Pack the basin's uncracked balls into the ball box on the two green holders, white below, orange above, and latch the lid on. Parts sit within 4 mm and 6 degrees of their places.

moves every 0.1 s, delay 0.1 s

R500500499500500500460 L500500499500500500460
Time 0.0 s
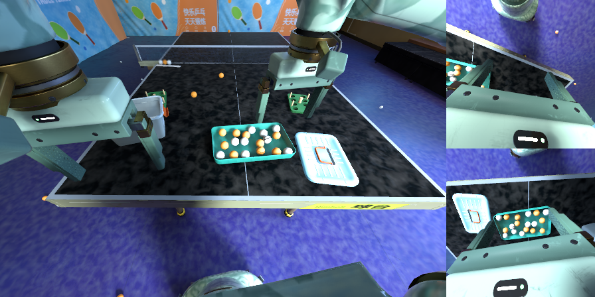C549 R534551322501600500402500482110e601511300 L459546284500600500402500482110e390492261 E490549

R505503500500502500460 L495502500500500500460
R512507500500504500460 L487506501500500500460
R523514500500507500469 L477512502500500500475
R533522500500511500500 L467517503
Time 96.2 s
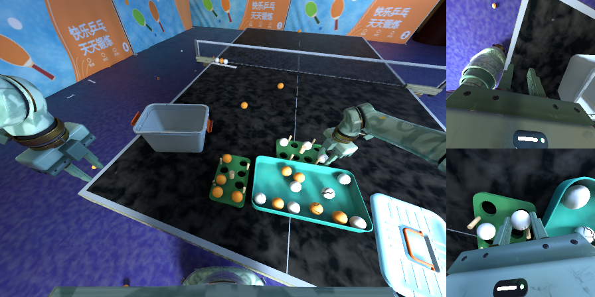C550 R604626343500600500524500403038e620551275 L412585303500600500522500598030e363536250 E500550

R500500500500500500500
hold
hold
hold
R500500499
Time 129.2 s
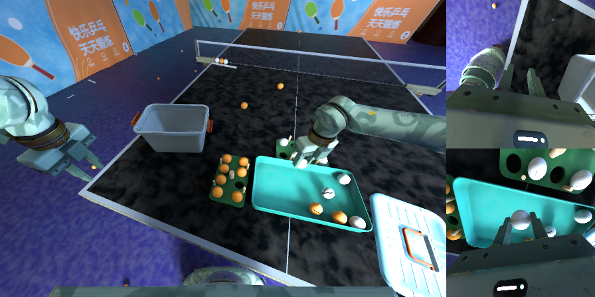C550 R570611330499600499597501525038e619540279 L412585303500600500522500598030e363536250 E500550

R518500554501485500500
R518501553501486500500
R517505550501487499500
R515512543501488499500
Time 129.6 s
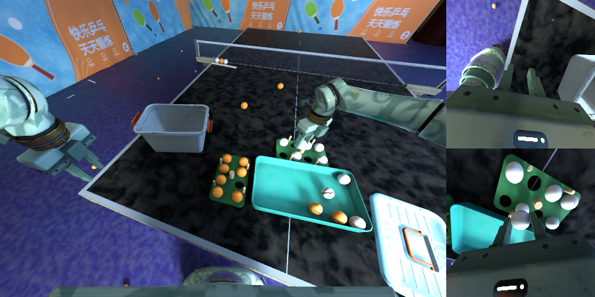C550 R578611353499600499589501545038e609539289 L412585303500600500522500598030e363536250 E500550

R510524528501492499500
R505534513501496499500
R502534503
R500528500
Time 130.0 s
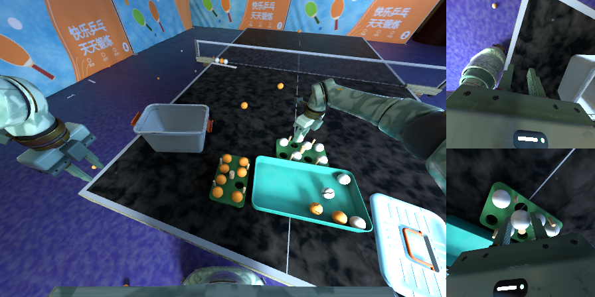C550 R582619366500600499583501556038e596546297 L412585303500600500522500598030e363536250 E500550

R500517499
R500507499500500500508
hold
hold
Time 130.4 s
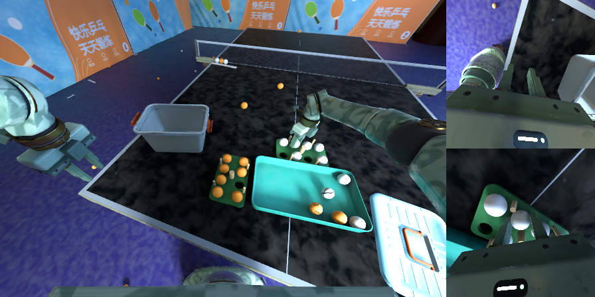C550 R582627366500600500583500556040e593550298 L412585303500600500522500598030e363536250 E500550

hold
hold
hold
R500489499
R500477498
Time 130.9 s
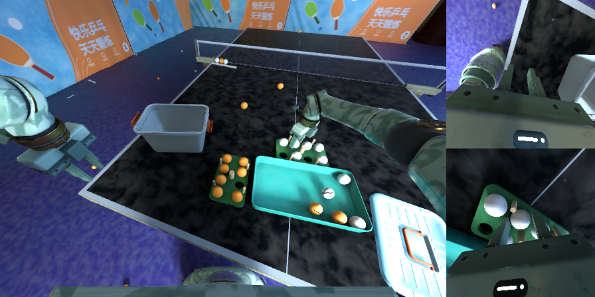C550 R582627366500600499583500556046e593550298 L412585303500600500522500598030e363536250 E500550

R501465493501502500500
R503461483500503500500
R505472466500505500500
R507488452500508500500
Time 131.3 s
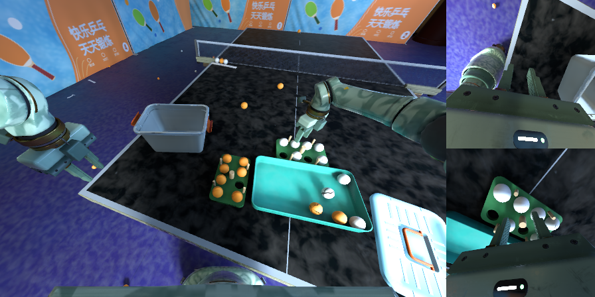C550 R583613361500600501584499554046e601542295 L412585303500600500522500598030e363536250 E500550

R508499445499509500500
R508502444499509501500
R507503444499509501500
R507502443499510500500
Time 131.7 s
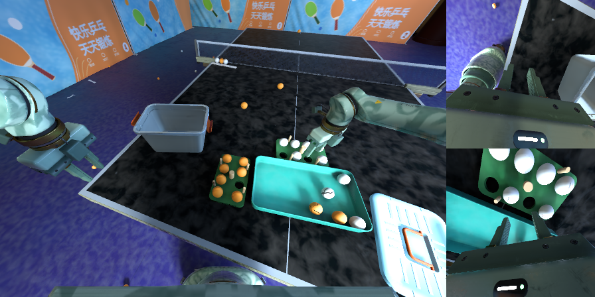C550 R586612338500600501590499543046e619539279 L412585303500600500522500598030e363536250 E500550

R507502443499510500500
R508502444499509500500
R508503444499509500500
R508503443499509501500
